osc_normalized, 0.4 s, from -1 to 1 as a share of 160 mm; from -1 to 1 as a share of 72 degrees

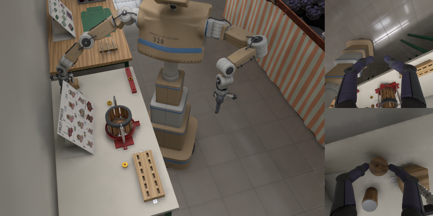R 261 -728 50, 4 -20 -98, -97 -23 0, 45, tips 0 -31 146, 0 30 146. L 377 350 312, 0 0 -100, 100 1 0, 24, tips 0 20 146, 0 -20 147. Base. Camera 1438 280 1537, -62 -15 -77, -24 97 1

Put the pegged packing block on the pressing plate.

[-0.002, -0.001, -0.011, 0.000, 0.000, 0.000, 0.61, 0.000, 0.130, -0.044, 0.000, -0.190, -0.074, 0.000, 0.000, 0.000, 0.000, 0.000, 0.000, 0.62, 0.000, 0.000, 0.000, 0.000, 0.000, 0.000, 0.000, 0.000, 0.000]
